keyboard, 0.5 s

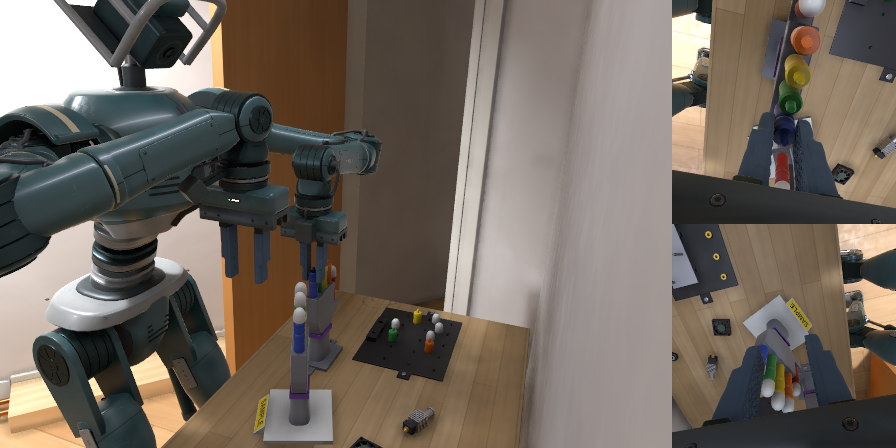R -116 295 663, 0 100 0, -93 0 38, 35. L -31 400 889, 1 100 0, 93 -1 -37, 17. Base. Camera 596, 1 32 95, 100 -3 0

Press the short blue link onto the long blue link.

L> a1 r1 z13
